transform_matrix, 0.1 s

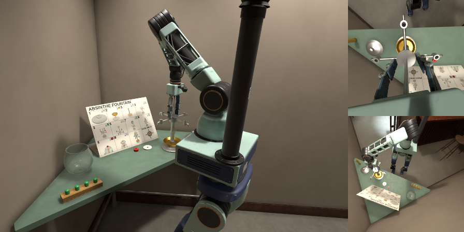R 403 -296 236, 1 0 -100, 2 100 0, 64. Base. Camera -226 706 658, 50 -80 -35, -84 -54 5
matrix: -1.000 0.019 0.006 0.403 0.019 1.000 -0.001 -0.296 -0.006 -0.001 -1.000 0.236; gripper: 0.064
base: 0.000 0.000 0.000

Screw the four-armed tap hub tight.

matrix: -1.000 0.030 0.005 0.403 0.030 1.000 0.000 -0.296 -0.005 0.000 -1.000 0.235; gripper: 0.076
